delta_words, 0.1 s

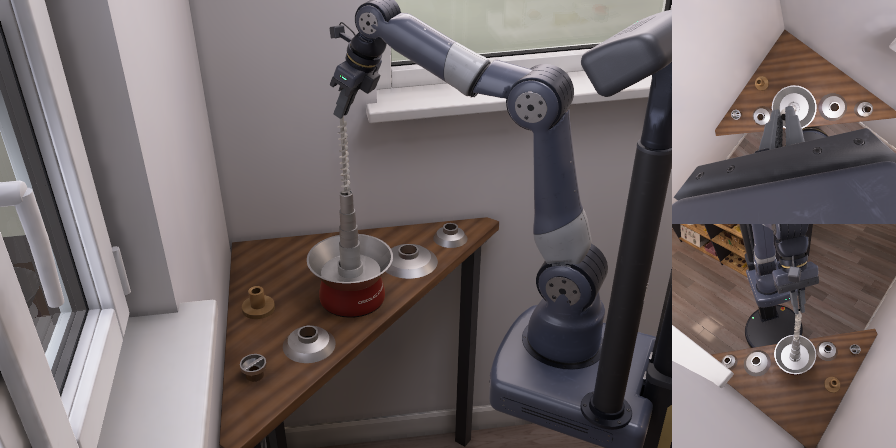R -25 607 1414, -35 91 22, 53 0 85, 8. Camera 1102, -3 53 85, 100 6 0

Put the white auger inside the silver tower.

R down 42 close 1
